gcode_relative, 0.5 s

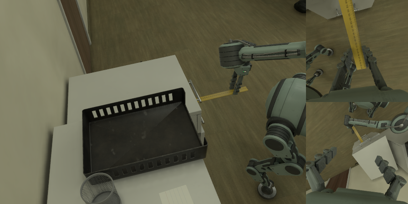R 541 -5 701, 0 0 -100, 0 100 0, 116. L 471 -74 127, 12 12 -99, 70 -71 0, 33. Camera 126 994 1099, 47 -56 -68, -83 -55 -12

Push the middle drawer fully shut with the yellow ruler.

T2 G91 G1 X5.0 Y5.3 Z0.0 A0.0 B0.0 C0.0 S23.5
